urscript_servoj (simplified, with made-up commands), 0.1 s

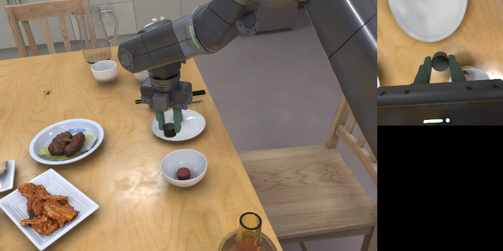R joints 61 53 62 -2 62 -113, 307 -583 83, -1 -5 -100, -80 60 -2, 31. Torso joints 347. Camera 463 86 579, -24 -77 -59, -94 33 -5
servoj([1.0561, 0.9279, 1.0873, -0.0338, 1.0877, -1.9647])
rq_move(183)
set_torso([0.347])

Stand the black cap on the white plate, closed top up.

servoj([1.0937, 1.0144, 0.9486, -0.0516, 1.1222, -2.1586])
rq_move(188)
